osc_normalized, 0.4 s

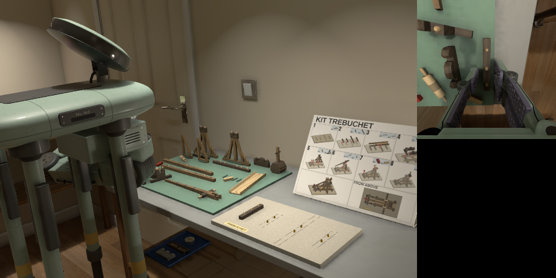R 409 289 876, 0 0 -100, -100 2 0, 28. Base. Camera -460 -1110 1454, 65 71 -28, 71 -69 -8

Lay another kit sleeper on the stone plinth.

[0.001, 0.001, -0.134, 0.011, -0.001, 0.000, 0.54, 0.000, 0.000, 0.000]
